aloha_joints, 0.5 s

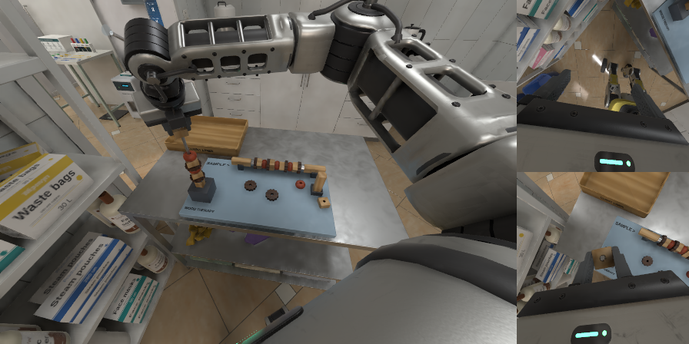R joints 103 19 -96 93 -108 78 74, 541 -22 308, 53 3 -85, 6 -100 0, 33. L joints -5 125 35 120 133 -93 44, 299 271 421, 0 0 -100, 0 -100 0, 110. Torso joints 452. Head -26 47. Camera 112 -35 546, 62 -30 -73, -44 -90 0
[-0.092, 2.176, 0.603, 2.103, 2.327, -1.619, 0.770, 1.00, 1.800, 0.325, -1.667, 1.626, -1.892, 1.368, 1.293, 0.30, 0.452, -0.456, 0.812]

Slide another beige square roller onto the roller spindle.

[-0.091, 2.175, 0.603, 2.103, 2.327, -1.619, 0.770, 1.00, 1.705, 0.322, -1.757, 1.646, -2.009, 1.274, 1.372, 0.20, 0.452, -0.455, 0.812]
